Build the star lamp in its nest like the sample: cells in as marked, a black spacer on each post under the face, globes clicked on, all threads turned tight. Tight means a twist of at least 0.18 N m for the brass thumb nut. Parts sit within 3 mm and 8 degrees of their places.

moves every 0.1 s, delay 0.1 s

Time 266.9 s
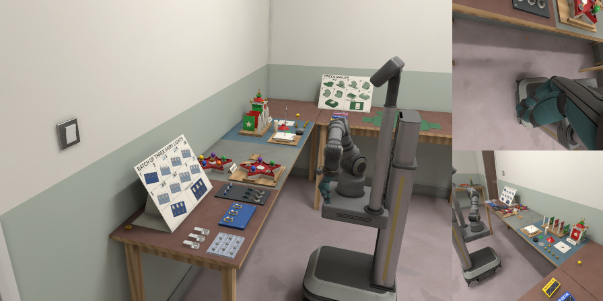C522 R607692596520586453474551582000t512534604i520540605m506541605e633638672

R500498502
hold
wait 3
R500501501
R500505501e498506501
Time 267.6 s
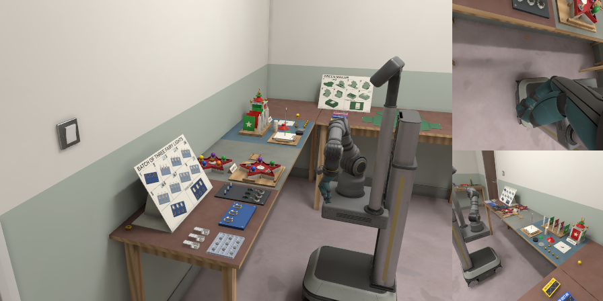C522 R607692596520586453474551582000t512534604i520540605m506541605e633638672

R500509501e498511501
R499513502e499516501
R500517501e500519501
R500521501e500522500
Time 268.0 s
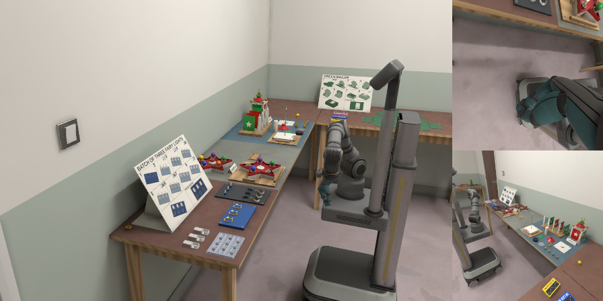C522 R607696597520586453474551582000t512534604i520540605m506541605e632642672

R500525501e500523500
R500528501e500523500
R500526501e500523500
R500524501e500523500
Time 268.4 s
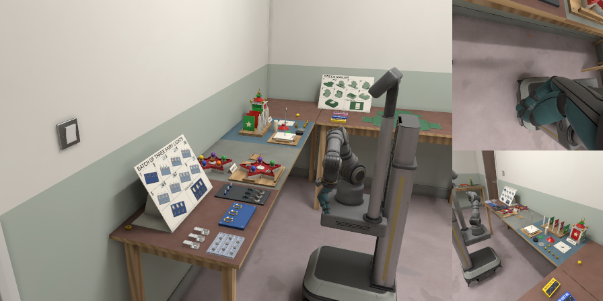C522 R607706597520586453474551582000t512534604i520540605m506541605e632650672

R500523501i499499499e500523500
R500521501t500505499e500523500
R499521501e500523500
R499522501t500505499e500523500
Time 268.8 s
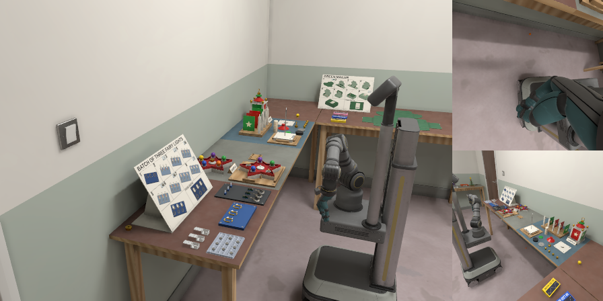C522 R607715597520586453474551582000t512534604i519539604m506541605e632659672

R500522501e500523500
R500522501i501501500e500523500
R500521501e500523501
R500523501e500523500
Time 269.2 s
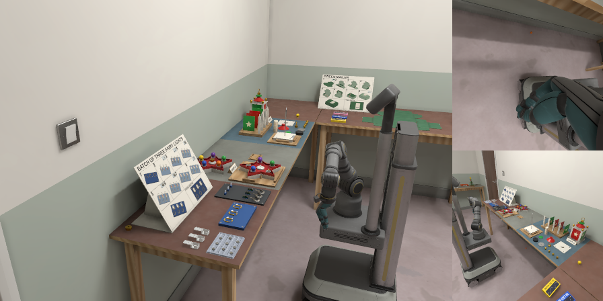C522 R607723597520586453474551582000t511534605i519539604m506541605e632667672

R500523501t500504498e500523500
R500522501e500523500
R500521501e500523500
R500521501e500523500
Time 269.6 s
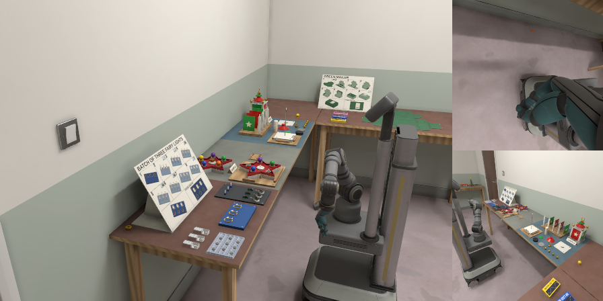C522 R607732597520586453474551582000t511534604i520539604m506541605e632676672

R500521501e500523500
R499523501e500523500
R499523501e500523500
R500522500e500523500
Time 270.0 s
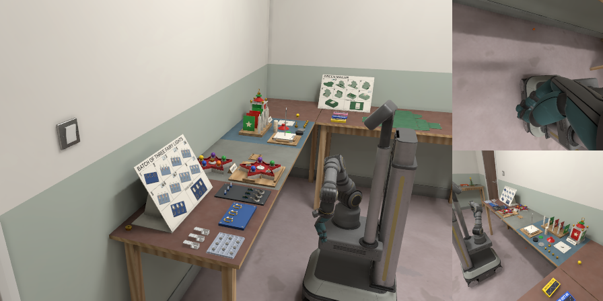C522 R607741597520586453474551582000t511534604i520539604m506541605e632685672

R500521500e500523500
R500522501e500523500
R500522501e500523501
R500522501e500523501
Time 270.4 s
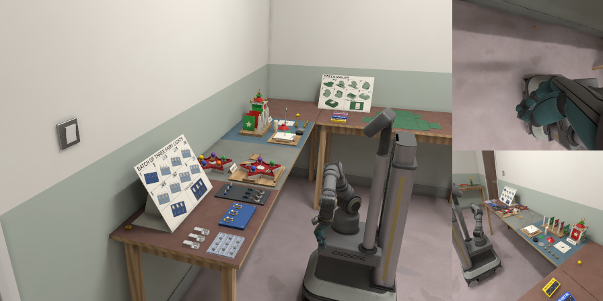C522 R607750597520586453474551582000t511534604i520539604m506541605e632693672

R500522501e500523500
R500522501e500523500
R500522501e500523500
R500522500e500523500
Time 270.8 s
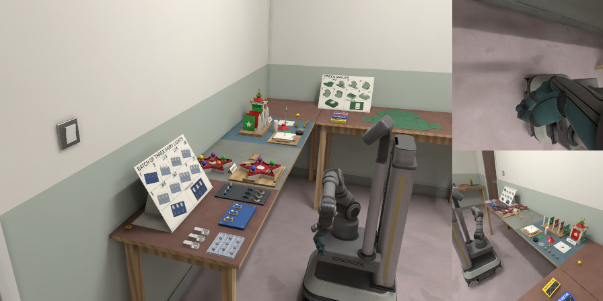C522 R607758597520586453474551582000t511534604i520539604m506541605e632702672

R499522500e500523500
R500522501e500523500
R500523501e500523501
R500522501e500523501
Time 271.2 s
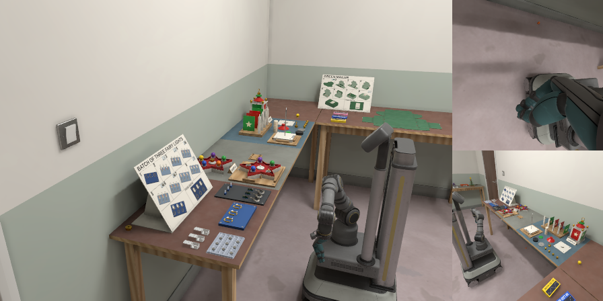C522 R607767597520586453474551582000t512534604i520539604m506541605e632711672

R500519501e500523500
R500515501e501523500
R500511500e500517500
R500507500e500510500
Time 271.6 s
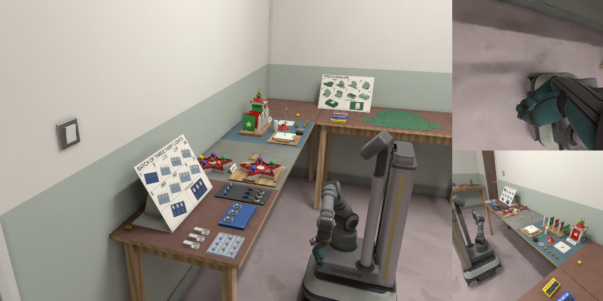C522 R607774597520586453474551582000t512534604i520539605m506541605e632720672

hold
hold
hold
R493506513t500503499i500501500m499500499
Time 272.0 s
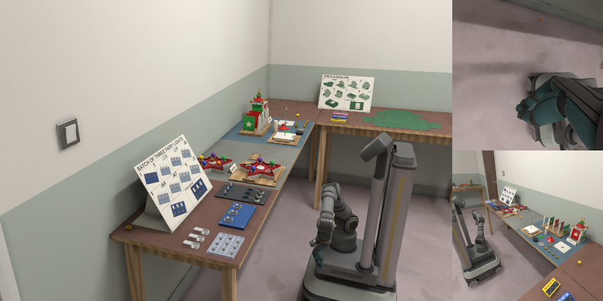C522 R607775597520586453474551582000t512534604i520539605m506541605e632722672

R486512527t500496500i502509502m500507501
R478518542t500485501i502520503m501517501
R474522551500499500500t500480500i501522501m500521500
R471525558501495502500i501519500m500516500
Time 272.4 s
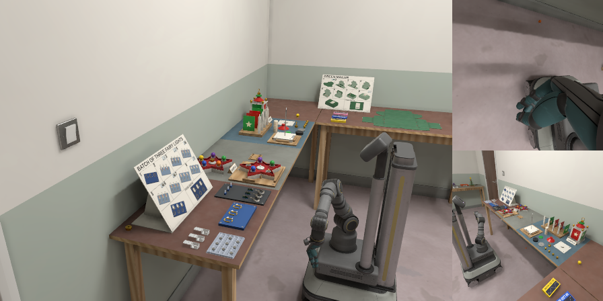C522 R601780607520586453474551582011t511526604i521549607m506552606e634719678

R470527561502491505500t501491500i499513498
R469527561503487508500i499506498
R469527561503485509500
R469527561503483510500t501500500
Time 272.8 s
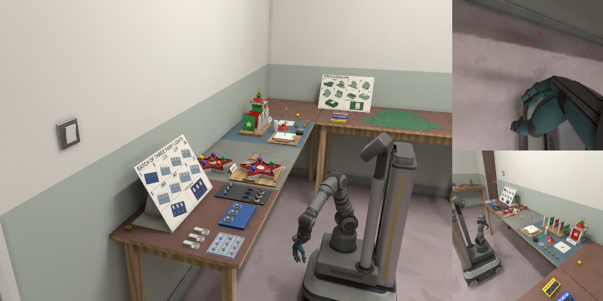C522 R589791630520588457461547579037t512514604i520564606m506564605e641715687

R470529561502482511500
R470532559502480513500
R471535557501479513500
R472539554500479513500
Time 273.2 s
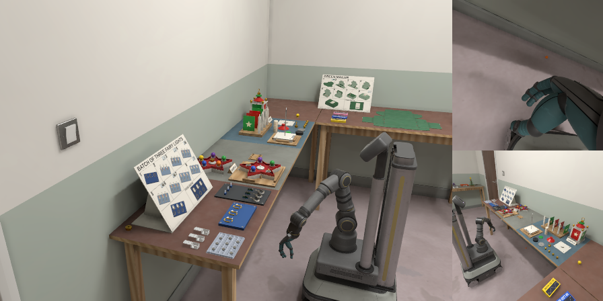C522 R577802652517592464436538567037t513514604i520564605m506564605e647713691

R472543551498479514500
R473547548497479514500
R473550545496478514500
R475555541495478513500
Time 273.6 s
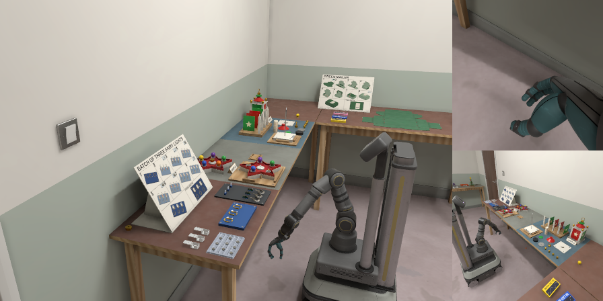C522 R566819672510593465415526545037t513514604i520564605m506564605e641714696

R477559537494479512500
R478561535494480511500
R478563533494480511500e444551514
R478565531494481510500e448561523
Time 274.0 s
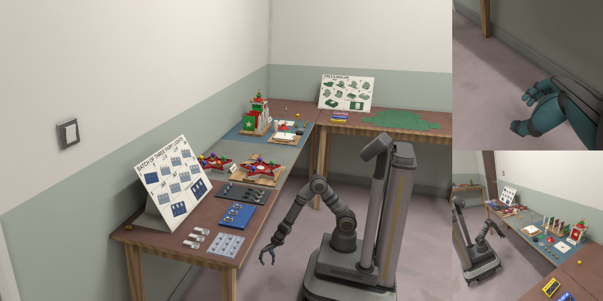C522 R557841685507591460403515518037t513514604i520564605m506564605e622725701

R479567528494483509500
R480566526494485507500
R481564524494487506500
R483557520495491504500
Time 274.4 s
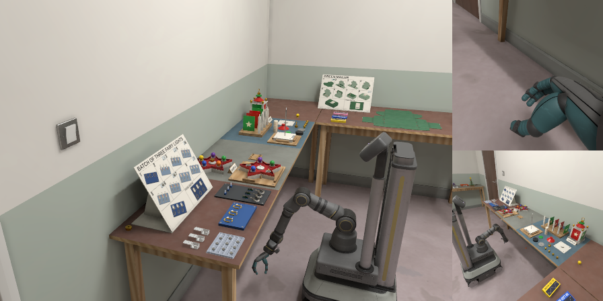C522 R550866696507589454400506495037t513514604i520564605m506564605e605749711

R485549517
R488538513499499501500
R491528510
R495516505
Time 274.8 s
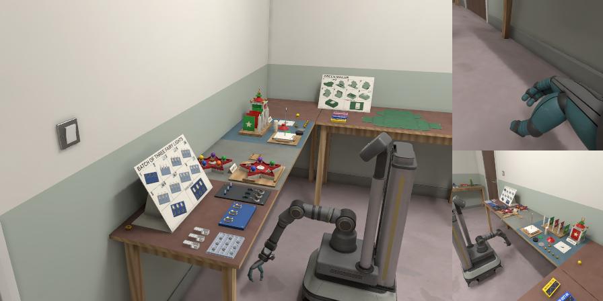C522 R545883702508587451401503489037t513514604i520564605m505564605e600772716

hold
hold
hold
hold
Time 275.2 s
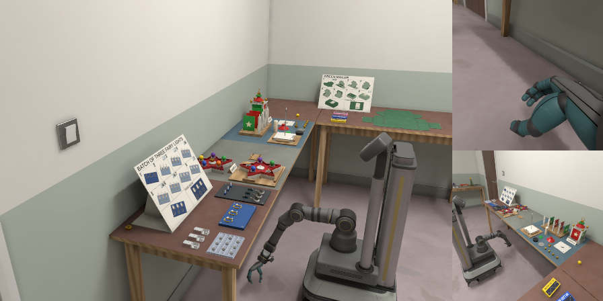C522 R544886703508587451401503489037t513514604i520564605m505564605e600777716

hold
hold
R499500500
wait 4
B505497500
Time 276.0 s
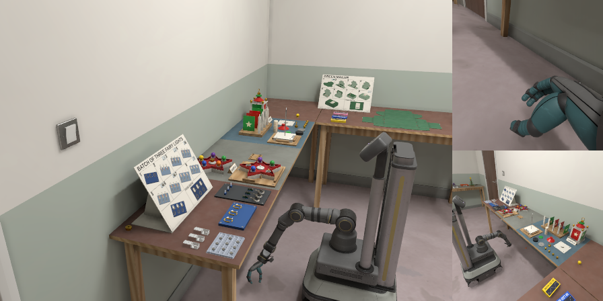C522 R544886703508587452401503489037t513514604i520564605m505564605e600777716

B513491500
B523485500
B531479500
B539474500
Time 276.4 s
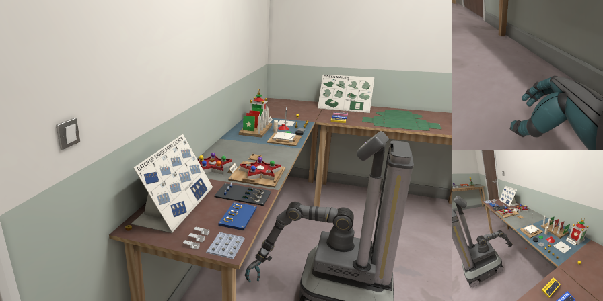C522 R540886708507587452401503489037t513514604i520564605m505564605e597777721

B546470500
B551467500
B554465500
B555463500
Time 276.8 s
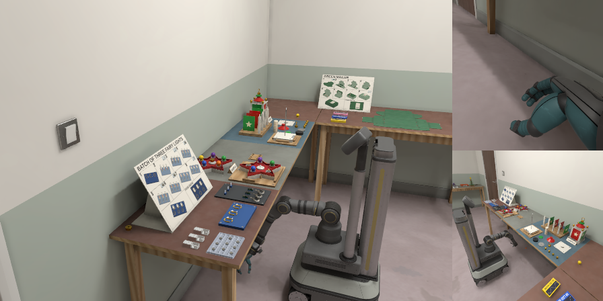C522 R527886726508587452401503489037t513514604i520564605m506564605e583777739

B555463501
B554464501
B551467500
B546470500
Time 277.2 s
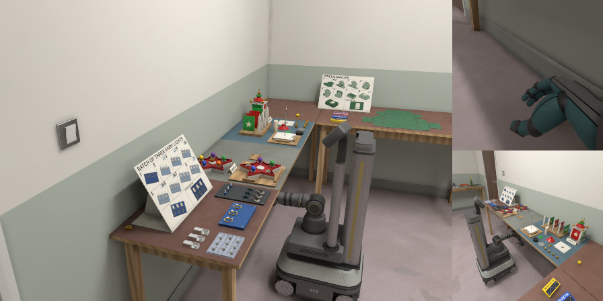C522 R510886749508587452401503489037t513514604i520564605m506564605e567777762

B540474500
B532478500
B524484500
B515490500
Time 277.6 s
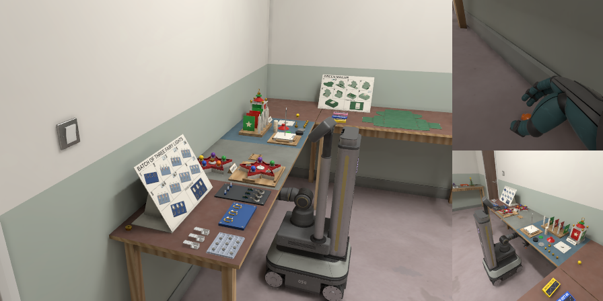C522 R498886766508587451401503489037t513514604i520564605m505564605e554777779

hold
hold
R500501500 B500500500
R497509503500502501500
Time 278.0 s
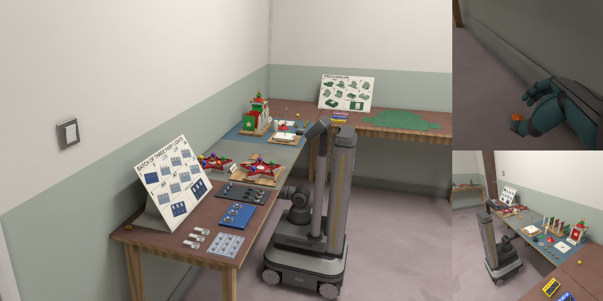C522 R495886770508587452401503489037t513514604i520564605m506564605e552777783

R494518505501503502500
R492524507501505503500
R492525507502506504500
R492523507501505503500
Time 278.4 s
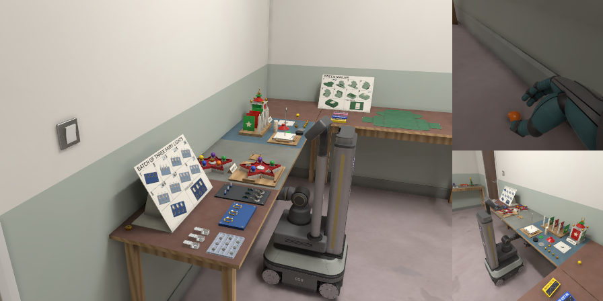C522 R493891771504588452400501492037t513514604i520564605m506564605e552783784

R494518505501504502500
R496511503
hold
hold
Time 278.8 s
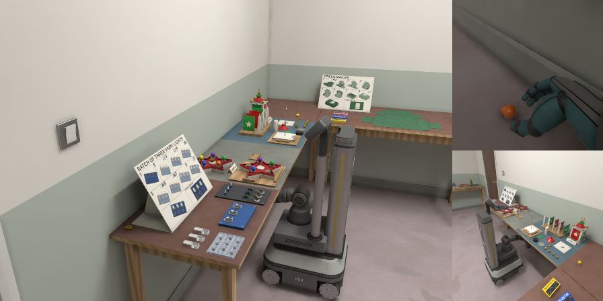C522 R490899773499588453400498498037t513514604i520564605m505564605e554792784

hold
R497507493
R495515486500500501500
R495520484
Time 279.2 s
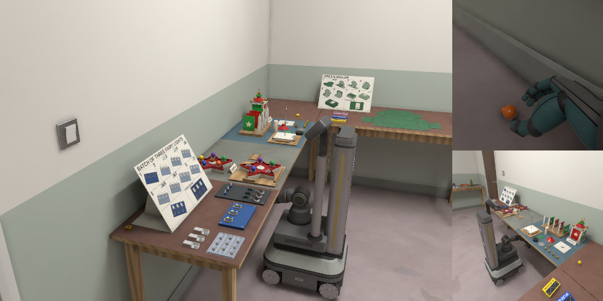C522 R489900772499588453400498498037t513514604i520564605m506564605e554793784

R497520488
R498513493
R500506497
hold
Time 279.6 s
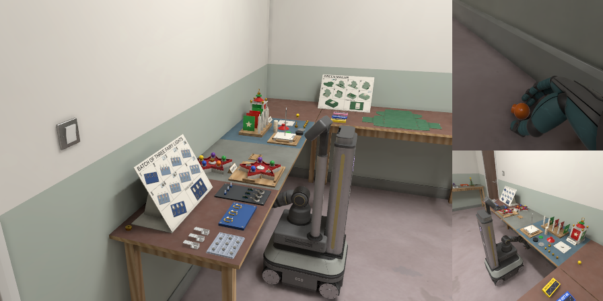C522 R488907768498588453400497498037t513514604i520564605m506564605e556802780

Rt500503500i500498500m500497500
Rt500505500i500496500m500495500
Rt500505500i500496500m500494500
Rt500505500i500496500m500494500
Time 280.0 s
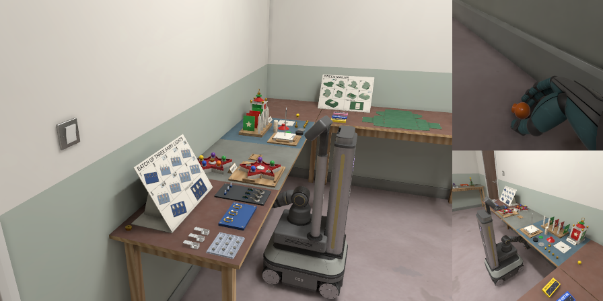C522 R488907768498588453400497498031t513517604i520561605m506561606e556802780

Rt500504500i500496500m500494500
Rt500504500i500496500m500494500
Rt500504500i500496500m500494500
Rt500499500i500496500m500499499
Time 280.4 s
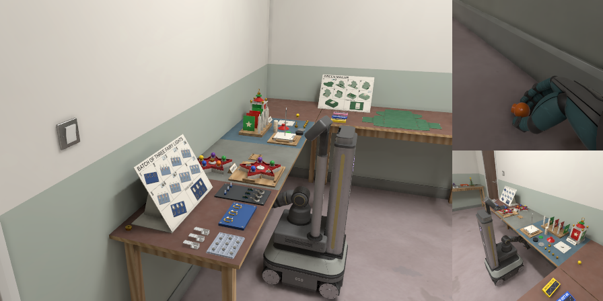C522 R488907768498588453400497498022t513521605i520557605m506555606e556802780

Ri500496500
Rt500504499i500499500m500496499
Rt501512497i500498499m499493498
Rt501518495i499496498m499491497
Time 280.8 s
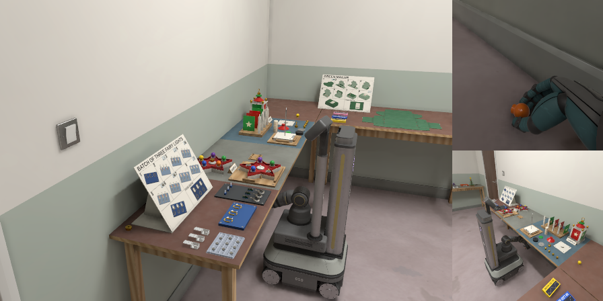C522 R488907768498588453400497498021t513520605i520555605m506553605e556802780

Rt501518495i499494498m499491496
Rt500511498i499495499m500493498
Rm500493497
hold
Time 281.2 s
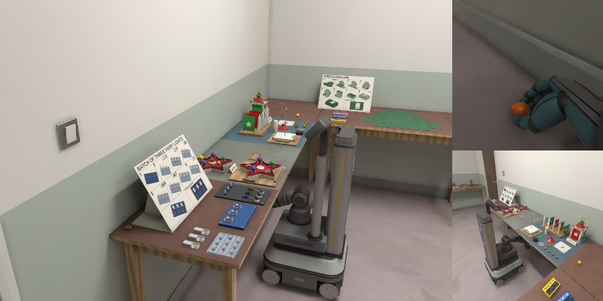C522 R488907768498588453400497498018t514523604i520555605m505553606e556802780

Rt500511497
hold
R501491499
R503477498
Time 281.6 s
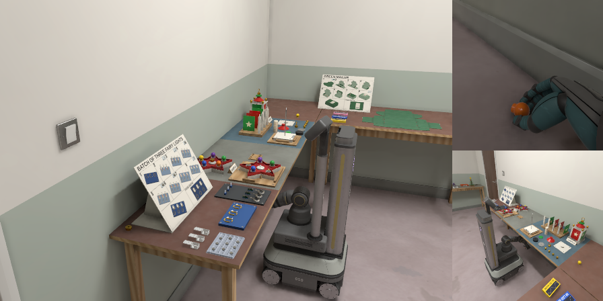C522 R489907768498588453400497498018t513523604i520555605m505553605e556802780

R506462489500498500500
R511453474500495500500
R516457456500492499500t500512497
R519469440500489499500t500514496i499494498m500493497
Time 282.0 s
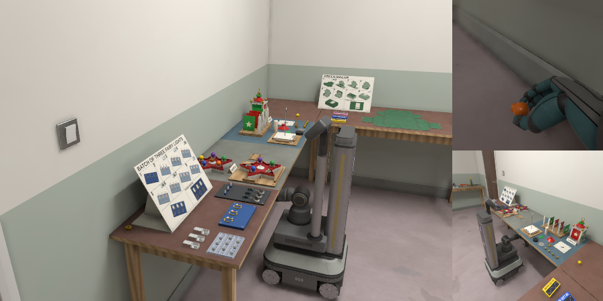C522 R491893762500589453400497495018t513523604i520555605m505552605e552786782

R519481430500486500500t500515495i499493498m500492497
R519488426499484500500
R519490426499483500500
R519490426499483499500
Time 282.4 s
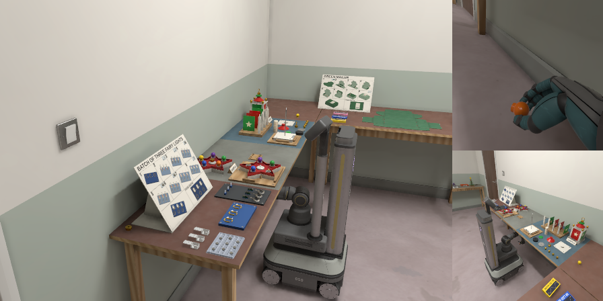C522 R499886736508589454403497477017t513524604i520555605m505552605e549774774

R518490426500483500500
R519491426500484500500
R518491427500485500500t499509498i499495499m500494498
R518491428499487500500
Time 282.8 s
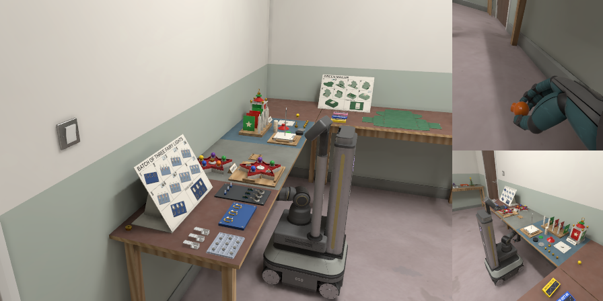C522 R507883708518589457410497456017t513524604i520555605m505552605e548772762

R517491434499490500500
R515492443500494500500e504501466
R512494454500497500500t501511497e505500471
R509495464e505500476
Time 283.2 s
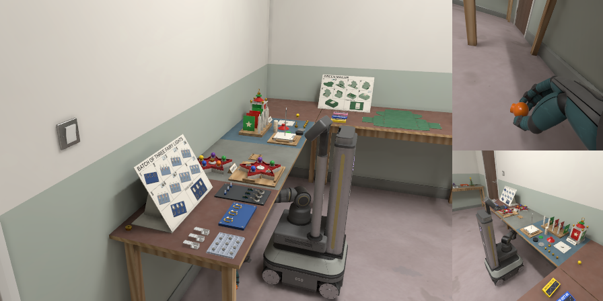C522 R513880684523589460416497446018t512523604i520554605m505551605e549772750

R506496477e504499485
R503497488e502500491
R501499497
hold
